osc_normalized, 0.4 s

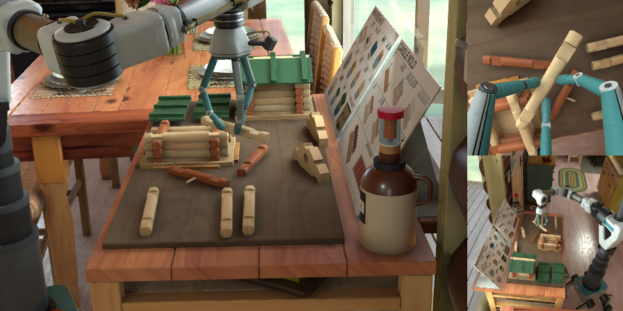R 453 -426 121, 0 -1 -100, -93 -38 0, 31, tips 0 -14 201, 21 14 200, -21 14 199. Base. Camera -116 -1828 620, 35 87 -35, 92 -39 -4

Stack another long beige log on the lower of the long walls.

[-0.077, 0.569, -0.002, 0.005, -0.001, 0.445, 0.82, 0.000, 0.000, 0.000, 0.000, 0.000, 0.000, 0.000, 0.000, 0.000, 0.000, 0.000, 0.000]
